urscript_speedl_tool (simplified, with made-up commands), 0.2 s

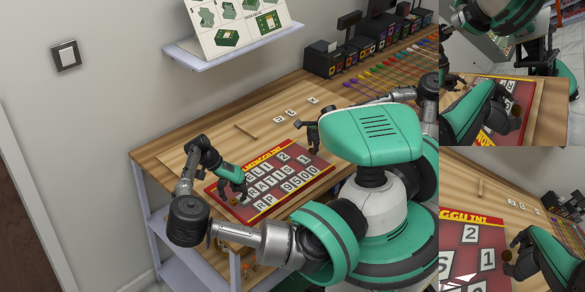R 289 994 1242, 0 100 -1, -11 1 99, 23, tips 15 21 124, 16 73 125, 6 44 74, -10 40 66, -22 39 59. L -1 996 998, -1 100 -2, -100 -1 8, 24, tips 15 -20 124, 15 -74 126, 6 -44 74, -10 -40 66, -21 -40 59. Base. Camera 1898, -3 62 79, 100 5 0

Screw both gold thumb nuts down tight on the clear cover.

right: speedl(in_tool([0.001, -0.002, 0.002, 0.00, -0.01, -2.02]), a=5)
right: rq_move(195)
right: set_thumb([0.000, 0.000, 0.000])
right: set_index([0.000, 0.000, 0.000])
right: set_middle([0.000, 0.000, 0.000])
right: set_ring([0.000, 0.000, 0.000])
right: set_little([0.000, 0.000, 0.000])
left: speedl(in_tool([-0.003, 0.001, 0.001, -0.01, 0.01, -2.05]), a=5)
left: rq_move(191)
left: set_thumb([0.000, 0.000, 0.000])
left: set_index([0.000, 0.000, 0.000])
left: set_middle([0.000, 0.000, 0.000])
left: set_ring([0.000, 0.000, 0.000])
left: set_little([0.000, 0.000, 0.000])
set_base([0.000, 0.000, 0.00])
